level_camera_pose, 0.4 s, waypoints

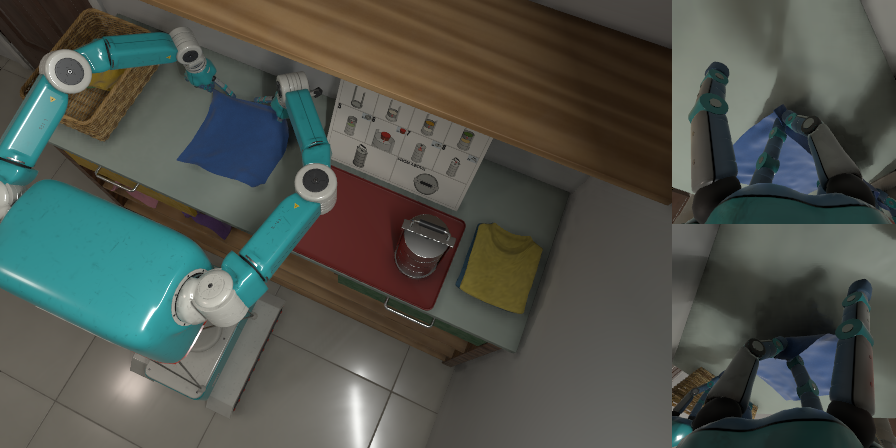R -158 1248 795, -22 94 25, -40 14 -91, 0, tips 0 -4 123, 83 0 119, 0 3 123, -83 0 119. L -377 1251 887, 5 99 12, 40 -13 91, 0, tips 0 7 125, 76 0 122, 0 -4 127, -76 0 122. Base. Camera 1330, 0 94 34, 100 0 0
R461812449478594525460514409000t500500500i500500500m500500500r500500500 L406813472505599512540487591000t500500500i500500500m500500500r500500500 B500500500

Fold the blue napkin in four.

R460809446479594526459515410001t500526479i502500499m500465465r498500499 L404810468505599512540487591000t500468474m500546459
